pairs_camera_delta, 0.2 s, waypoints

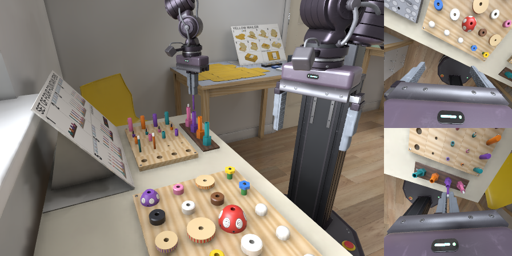R 4 -130 888, 3 91 41, -72 -27 64, 6. L 214 7 462, 4 91 42, -69 -28 67, 110. Camera 1133, -3 -91 -42

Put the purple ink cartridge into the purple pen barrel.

R: position x=+0 y=+10 z=+5 grip=-6 | L: position x=+0 y=+0 z=+0 rotation rx=+0.0 ry=-0.1 rz=+0.0
